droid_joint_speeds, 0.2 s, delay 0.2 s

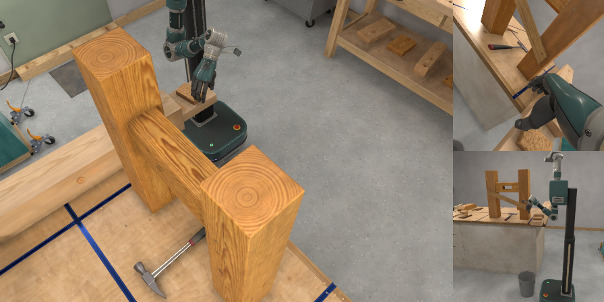R joints 0 12 1 132 -32 -106 49, 409 -324 1097, 9 -17 -98, 43 -88 20, 80, tips 15 -1 124, 21 94 126, 4 95 126, -13 94 122, -27 95 107. Torso joints 905. Camera 1265 -947 2204, -44 37 -82, 66 75 -1

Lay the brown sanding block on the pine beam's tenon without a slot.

done
